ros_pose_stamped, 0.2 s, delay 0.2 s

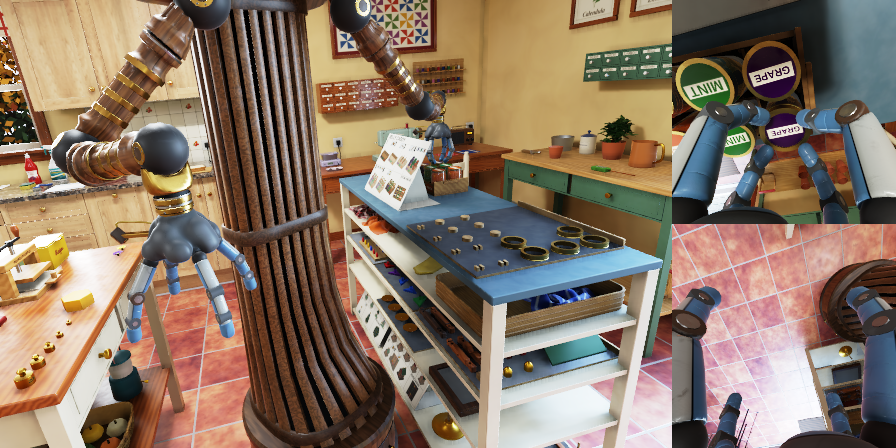R 375 -509 153, 0 0 -100, 0 100 0, 195, tips 0 -110 179, 109 0 179, 0 109 179, -109 0 179. L -79 942 124, -1 1 -100, -100 -8 1, 53, tips 0 35 177, 37 -1 177, -3 -37 177, -39 3 178. Base. Camera 1030 -733 505, -71 62 -33, 68 73 -9
right_pose: {position: {x: 0.3755, y: -0.5095, z: 0.1530}, orientation: {x: 0.000, y: -1.000, z: -0.002, w: 0.001}}
right_gripper: {position: 0.1954}
right_thumb: {thumb_x: 0.0000, thumb_y: -0.1096, thumb_z: 0.1789}
right_index: {index_x: 0.1094, index_y: 0.0000, index_z: 0.1790}
right_middle: {middle_x: 0.0000, middle_y: 0.1094, middle_z: 0.1790}
right_ring: {ring_x: -0.1094, ring_y: 0.0000, ring_z: 0.1790}
left_pose: {position: {x: -0.0786, y: 0.9421, z: 0.1241}, orientation: {x: -0.735, y: 0.678, z: 0.008, w: 0.002}}
left_gripper: {position: 0.0526}
left_thumb: {thumb_x: 0.0000, thumb_y: 0.0348, thumb_z: 0.1769}
left_index: {index_x: 0.0371, index_y: -0.0005, index_z: 0.1773}
left_middle: {middle_x: -0.0031, middle_y: -0.0374, middle_z: 0.1774}
left_ring: {ring_x: -0.0395, ring_y: 0.0027, ring_z: 0.1781}
base: {forward: 0.0000, left: 0.0000, turn_left: 0.000}

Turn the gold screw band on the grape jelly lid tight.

right_pose: {position: {x: 0.3758, y: -0.5076, z: 0.1543}, orientation: {x: 0.000, y: -1.000, z: 0.000, w: 0.001}}
left_pose: {position: {x: -0.0795, y: 0.9410, z: 0.1145}, orientation: {x: -0.754, y: 0.656, z: -0.001, w: 0.002}}
left_gripper: {position: 0.0376}
left_thumb: {thumb_x: 0.0000, thumb_y: 0.0237, thumb_z: 0.1718}
left_index: {index_x: 0.0175, index_y: 0.0000, index_z: 0.1693}
left_middle: {middle_x: -0.0003, middle_y: -0.0175, middle_z: 0.1693}
left_ring: {ring_x: -0.0172, ring_y: 0.0003, ring_z: 0.1689}
base: {forward: 0.0001, left: -0.0001, turn_left: 0.000}
